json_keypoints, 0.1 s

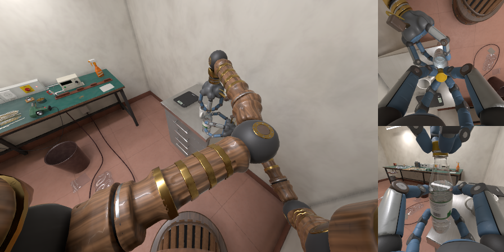R 716 -104 126, 36 93 -6, 64 -29 -71, 78, tips 0 -50 177, 48 1 178, 2 48 178, -48 0 177. L 718 -96 254, 0 2 -100, -98 20 0, 23, tips 0 21 178, 20 -5 178, -7 -22 178, -22 5 179. Camera 116 -1 769, 66 3 -75, 5 -100 0
{"right": {"points": [673.6, -216.0, 132.8, 684.7, -89.8, 160.6, 748.1, -118.4, 91.1], "thumb": [0.0, -49.9, 177.3], "index": [47.8, 1.3, 177.9], "middle": [1.5, 48.0, 177.7], "ring": [-48.5, -0.5, 177.4]}, "left": {"points": [718.1, -98.0, 373.9, 697.0, -91.6, 254.0, 739.6, -100.2, 253.9], "thumb": [0.0, 21.4, 178.4], "index": [20.3, -4.7, 177.8], "middle": [-7.3, -21.6, 178.4], "ring": [-22.3, 4.9, 178.9]}}

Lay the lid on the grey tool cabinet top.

{"right": {"points": [672.7, -216.5, 132.1, 688.6, -92.7, 155.6, 742.9, -116.6, 96.9], "thumb": [0.0, -38.3, 173.7], "index": [32.5, -12.2, 172.4], "middle": [-11.1, 31.0, 171.7], "ring": [-32.3, 11.7, 172.3]}, "left": {"points": [717.4, -96.6, 375.6, 703.9, -98.3, 255.5, 731.6, -92.3, 255.7], "thumb": [1.0, -0.2, 165.4], "index": [-6.8, -1.7, 160.9], "middle": [3.2, 9.6, 158.2], "ring": [11.2, 0.6, 157.4]}}
